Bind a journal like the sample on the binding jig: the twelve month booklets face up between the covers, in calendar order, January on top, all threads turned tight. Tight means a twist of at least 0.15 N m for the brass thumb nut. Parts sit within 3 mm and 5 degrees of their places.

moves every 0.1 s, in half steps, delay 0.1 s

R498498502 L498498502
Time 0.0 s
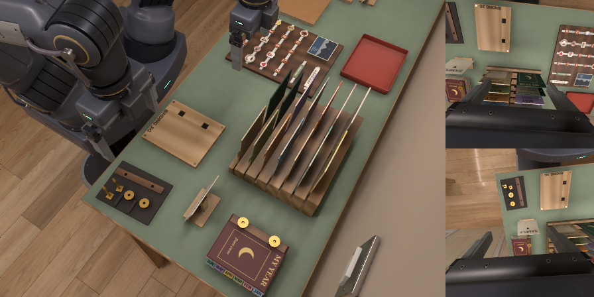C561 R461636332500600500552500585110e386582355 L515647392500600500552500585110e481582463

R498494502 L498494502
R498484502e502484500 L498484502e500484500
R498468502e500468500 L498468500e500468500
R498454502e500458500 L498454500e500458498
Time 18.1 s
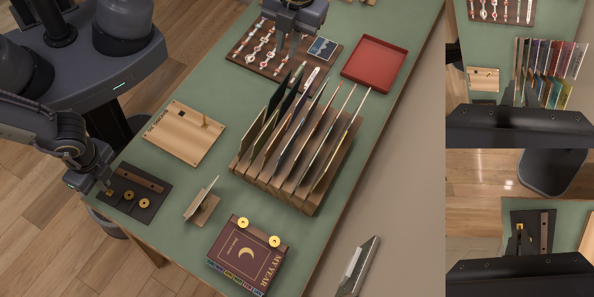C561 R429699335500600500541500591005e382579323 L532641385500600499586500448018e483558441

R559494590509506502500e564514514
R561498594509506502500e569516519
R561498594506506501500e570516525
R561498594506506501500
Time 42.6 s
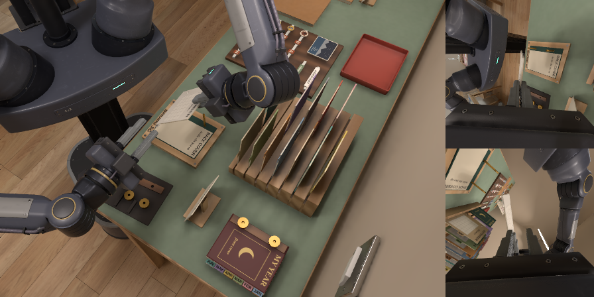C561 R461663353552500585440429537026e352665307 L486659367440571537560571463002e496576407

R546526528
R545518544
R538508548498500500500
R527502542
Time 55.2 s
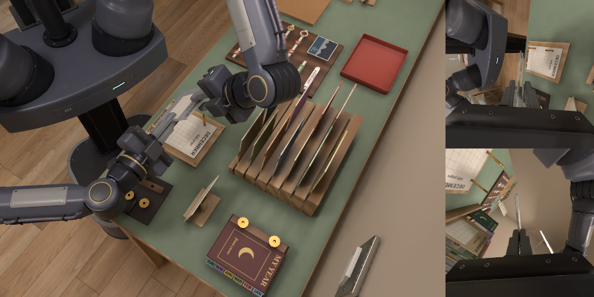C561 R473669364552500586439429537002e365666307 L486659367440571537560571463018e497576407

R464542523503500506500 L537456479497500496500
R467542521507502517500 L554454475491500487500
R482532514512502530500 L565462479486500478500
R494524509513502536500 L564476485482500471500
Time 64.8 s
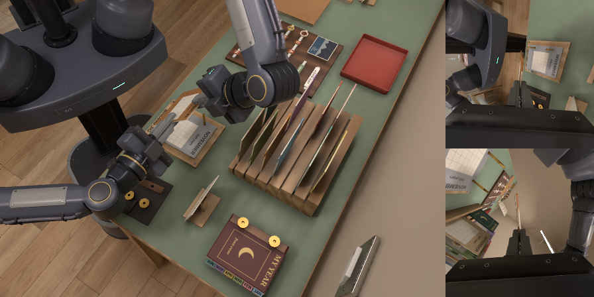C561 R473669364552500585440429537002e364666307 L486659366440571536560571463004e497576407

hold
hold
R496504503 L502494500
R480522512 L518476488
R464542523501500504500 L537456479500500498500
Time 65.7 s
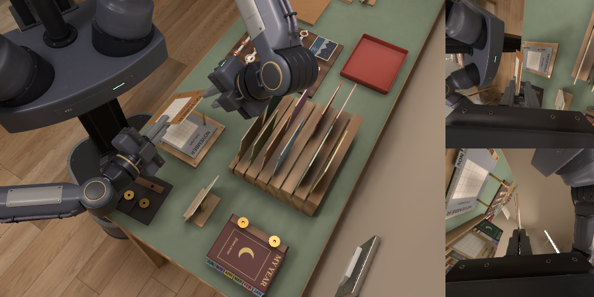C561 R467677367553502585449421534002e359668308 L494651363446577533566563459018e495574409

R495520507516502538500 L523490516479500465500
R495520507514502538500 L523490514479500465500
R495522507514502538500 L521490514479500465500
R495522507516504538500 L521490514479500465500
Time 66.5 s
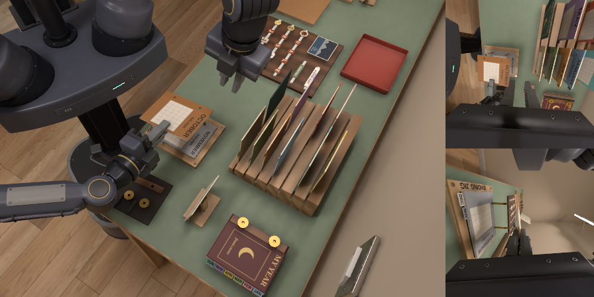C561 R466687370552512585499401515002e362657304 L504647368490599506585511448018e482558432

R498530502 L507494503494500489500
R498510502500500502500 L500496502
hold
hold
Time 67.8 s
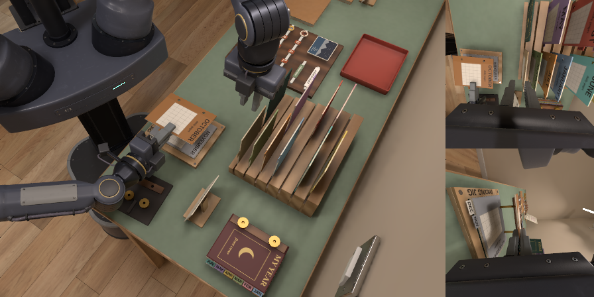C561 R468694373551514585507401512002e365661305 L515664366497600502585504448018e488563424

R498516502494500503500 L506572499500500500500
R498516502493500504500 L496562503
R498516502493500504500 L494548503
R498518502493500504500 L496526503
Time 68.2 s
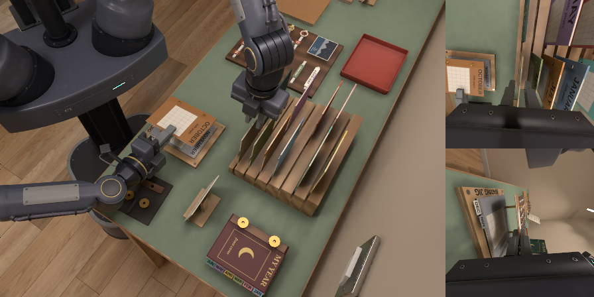C561 R468698373551518584509402515002e366661305 L518679365495600503585505448018e494569417

R500520502493500504500
R500520502493502505500
R500518502493502505500
R498510502494500503500
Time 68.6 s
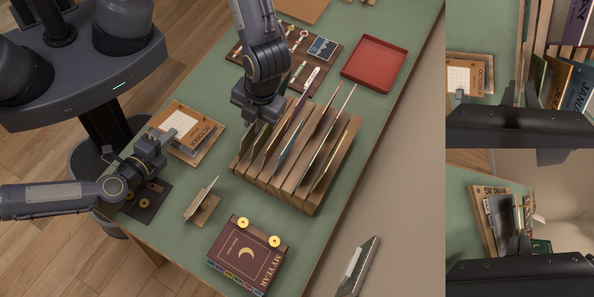C561 R468702373551523583512403520002e368659305 L517682365496600503585505448018e495570416

hold
hold
R498498500500500500526 L498498500500500500482
hold
hold
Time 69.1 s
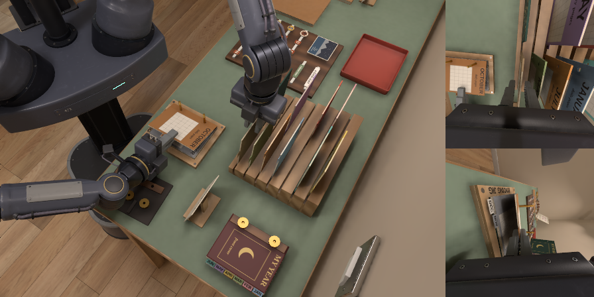C561 R468703374551526582513404523002e369658305 L517682365496600503585505448018e495570416

hold
hold
hold
R496498499 L498494502
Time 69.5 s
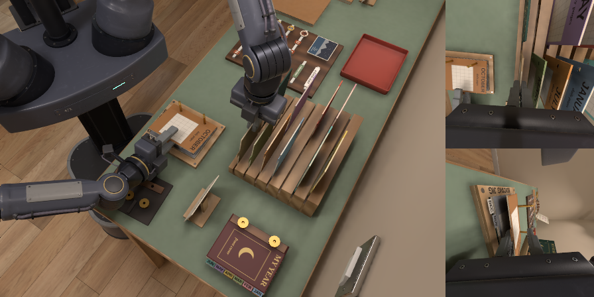C561 R468703373551526582513403523028e369658305 L517682365496600503585505448002e495570416

R484494479 L500468502
R472488459500500498500 L500436500
R470472451498498488497 L487414498504500507500
R477456458495496476497 L473414499509500515500
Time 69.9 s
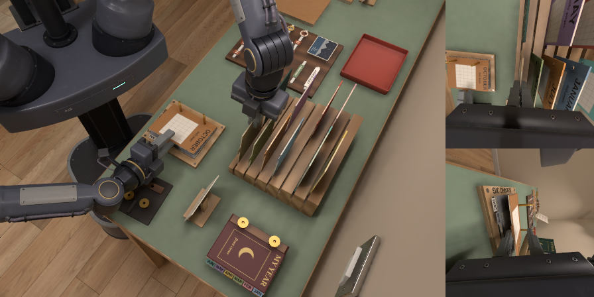C561 R465702369551526582513403523028e365657304 L518676365495600503585505448002e493568418

R488444468492496469497 L456440503515500526500
R494442481491496467497 L444472505520500531500
R497440484491496465500 L438490506521500535500
R497442484491496465500 L438490506521500535500
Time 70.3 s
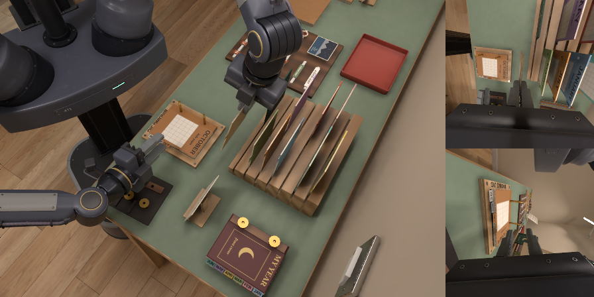C561 R462692362553520582493404527025e357656304 L510664365480597512583523450002e492567419

R497442484491494465500 L438490506521500535500
R497440486491494465500e487518507 L436490504521500535500
R497440484491496465500 L438488504521500535500
R495440485493496465500 L440488506521500533500
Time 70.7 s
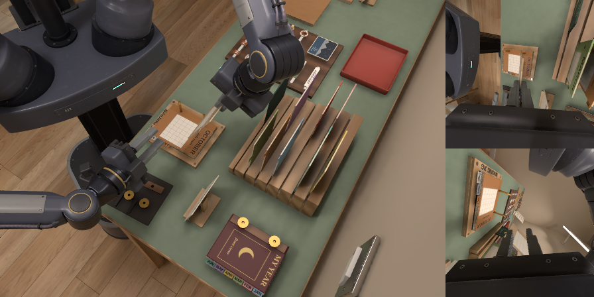C561 R462680358554512583469411533025e353658304 L497662366457586526574551455002e495572413

R495440487493494465500 L450488506516500528500
R497444486491496467500 L464492503512500520500e504516477
R498454488493496473500 L480494502506500511500
R496468493496498480500
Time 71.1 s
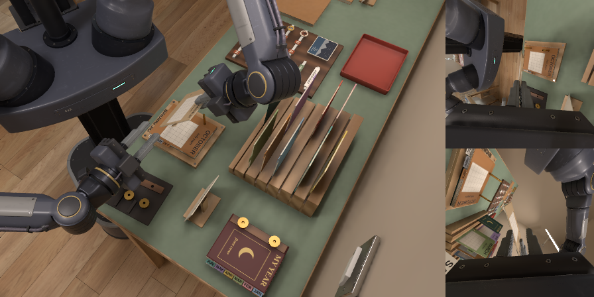C561 R461668355553503585446424536025e352660305 L487660366441572536561569462002e497576408

R498480498
R498492500499500496500
hold
hold
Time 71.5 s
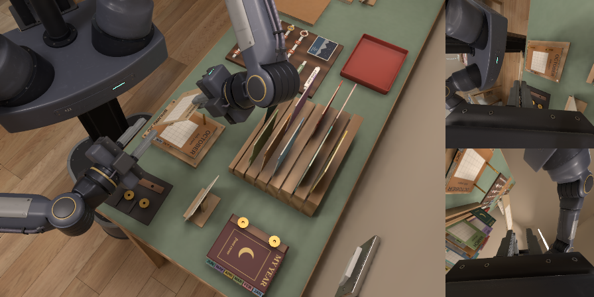C561 R461663353552500585440430537025e352661306 L486659366440571536560570463002e497576407

R519514504
R538526509
R548528527
R545516544
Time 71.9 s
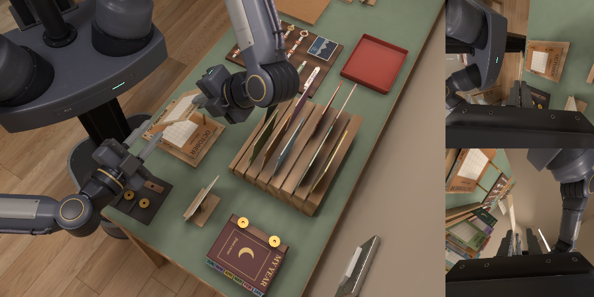C561 R465666354552500585439430537025e356663306 L486659366440571536561570463002e497576407

R536508548
R527502542
R513500524
hold
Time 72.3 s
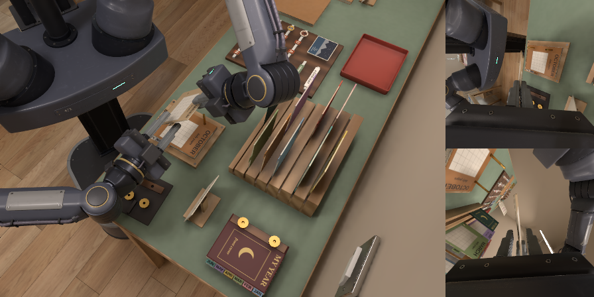C561 R473669362552500585439430537025e364665307 L486659366440571536560570463002e497576407

hold
R498498500500500500475
hold
hold
hold
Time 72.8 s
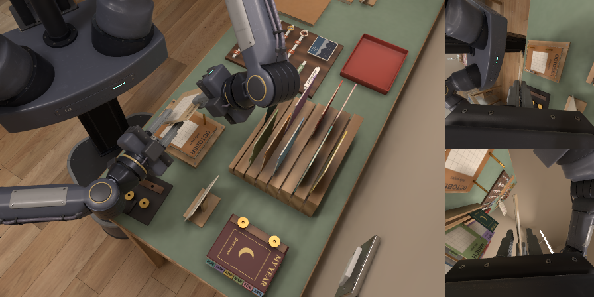C561 R473669364552500585439430537025e365665307 L486659366440571536560570463002e497576407

hold
hold
L500500502500498500516
hold
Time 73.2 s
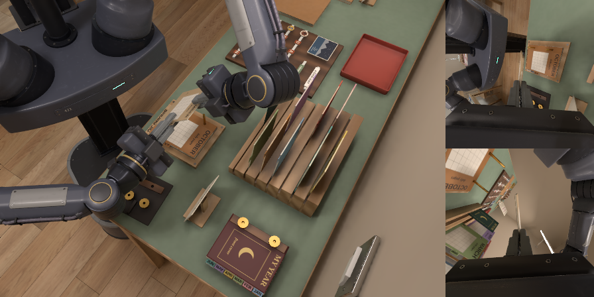C561 R473669363552500585440429537002e365665307 L486659366440571537560571463002e497576407

hold
hold
hold
hold
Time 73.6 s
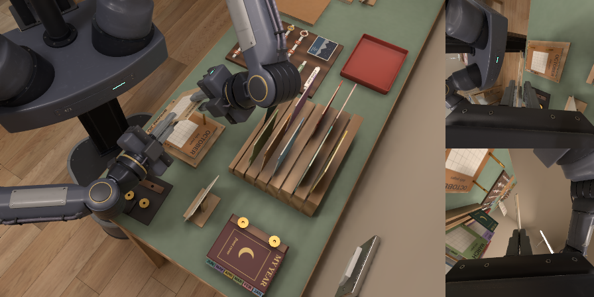C561 R473669364552500585440430537002e365665307 L486659366439571536560571463018e497576407

R494502503 L500494500
R478522514500500502500e483520507 L517476491
R464542523501500506500 L539456482500500498500
R470544522507500517500 L566454491494500489500
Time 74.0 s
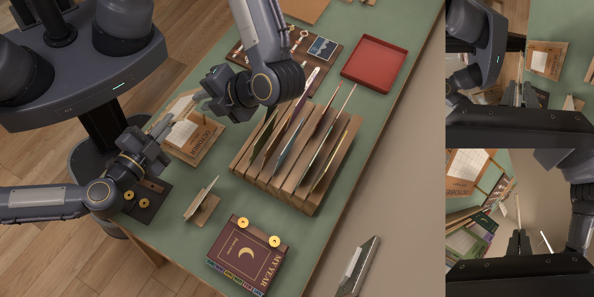C561 R471672365552501585440429537002e363666307 L488656365439571536560571463018e497576407

R482534514512502530500 L584464512488500478500
R492524510515502536500 L592478531482500469500
R495520507516502538500 L592486541479500465500
R495520507516502538500 L592490545479500465500
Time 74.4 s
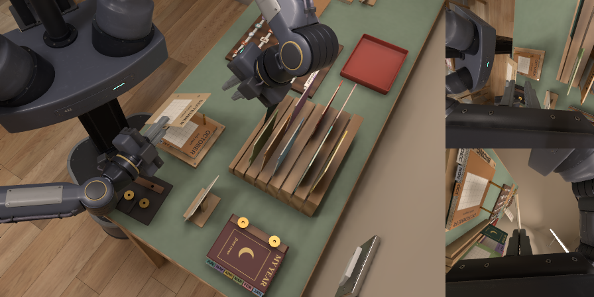C561 R467679368553504585457415530002e359666307 L506650368452583528571555457018e496573412

R495522507514504538500 L592492545479502465500
R493522507513504536500 L592492543479502465500
R493522507516502538500 L592490545479500463500
R493522507515502536500 L590490543479500465500
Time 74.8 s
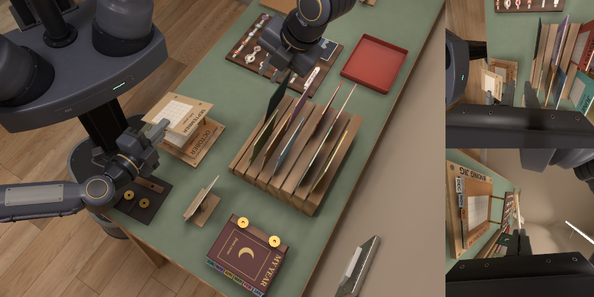C561 R466683369553510584483404522002e360660305 L526648377475596515582529450018e494567425

R495524507515502534500 L588488542479500467500
R497534505511502526500 L574488534484500471500
R496542503505502517500 L556490528488500478500
R496530503 L527496513493500487500
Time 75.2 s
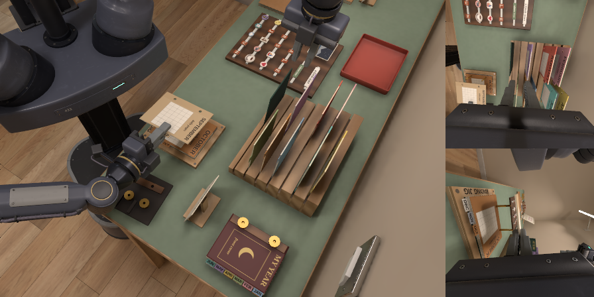C561 R466690370551513585505401513002e363657304 L543647385497600502585504448018e491563434

R498512502500500502500 L509498506
R498500500 L498498500
hold
hold
hold
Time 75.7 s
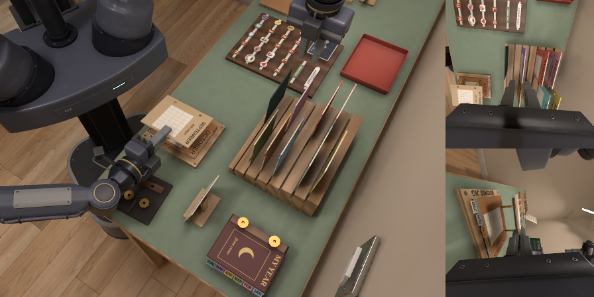C561 R465693370551514585507401512002e363658304 L545646386500600500586500448018e490562436

L496498501
hold
L496498501
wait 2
R504502509 L517512491500500502500
R510504518 L537528482501500504500
R512506518 L558544474503500504500
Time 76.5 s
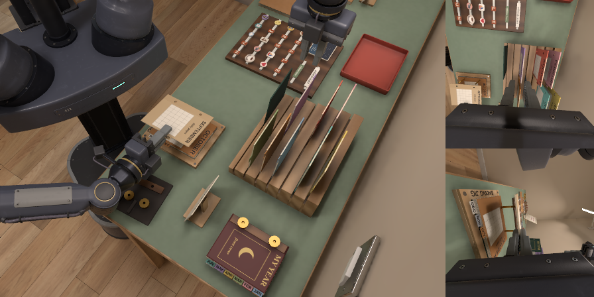C561 R466693371551514585507401512002e364658304 L547648385499600500586501448018e491563435

R506504511 L566550471503500504500
R501506504 L558556472503500504500
R498510502 L549562478501500504500
R498514502498500500500 L528566488
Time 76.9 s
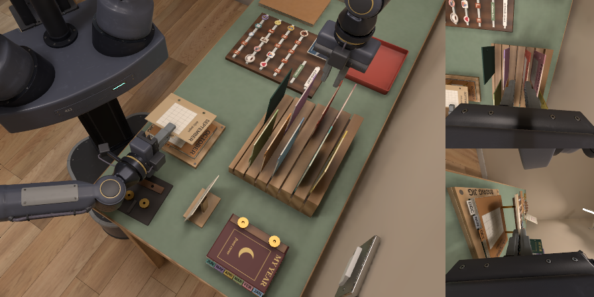C561 R468695373551514585507401512002e366660305 L560659379496600502585505448018e502574425

R498514502494500503500 L510564498
R498514502493500504500e504496499 L496556501
R498516502493500505500 L494546503
R498516502493500505500 L496526503
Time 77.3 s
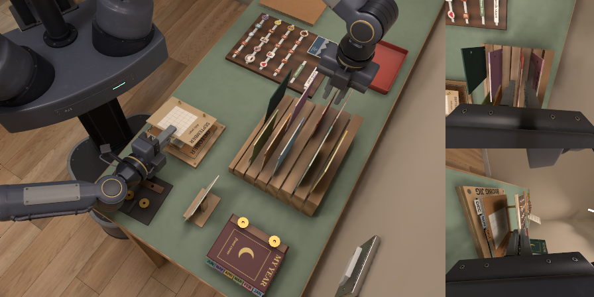C561 R468698373551518584509402516002e367660305 L563672378495600502585505448018e508582421

R498518502493500504500
R498516502493500504500
R498514502493500504500
R498508502494500503500
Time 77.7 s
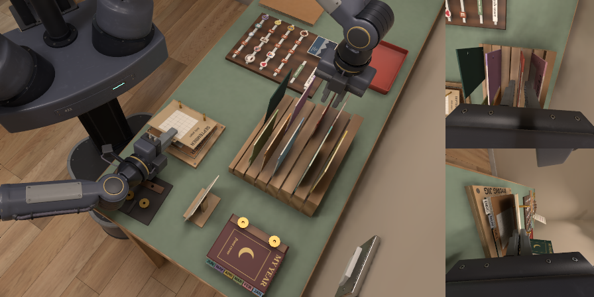C561 R468702374550524583512403521002e368658305 L563675378495600502585505448018e509583421

R498504500
hold
R498498500500500500526 L498498500500500500482
hold
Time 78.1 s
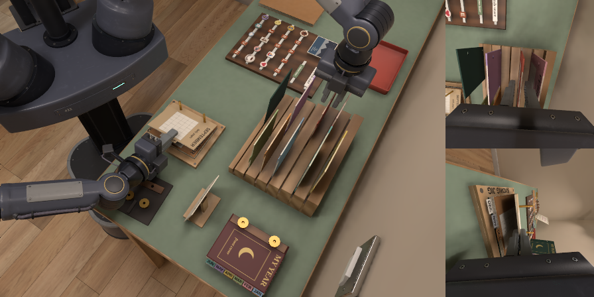C561 R468703374550526582513403523002e369657304 L563674378495600502585505448018e509583421

hold
L496498501
hold
hold
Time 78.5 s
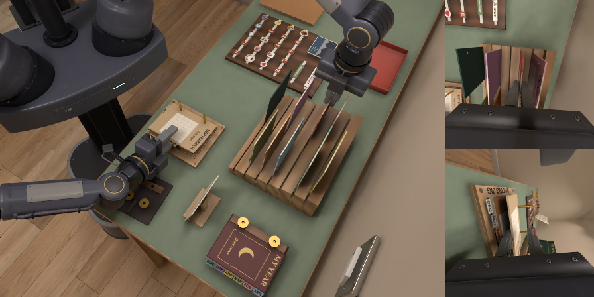C561 R468703374550526582513404523028e369657304 L563675378495600502585505448003e509583421

R496498499 L498492500
R487496484 L500468500
R477492468500500498500 L500436500
R473482456499500494497 L502408500
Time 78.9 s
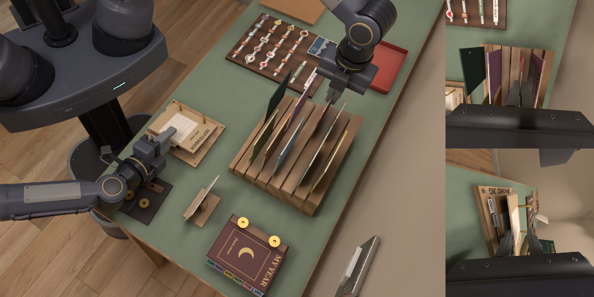C561 R467702371550526582513404523028e368656304 L563671378495600502585505448002e508582421

R473472454498498488497 L502392498
R481462467496498480500 L502390498
R489456478493496475497 L499390496
R495454487493496473500 L481398496503500506500
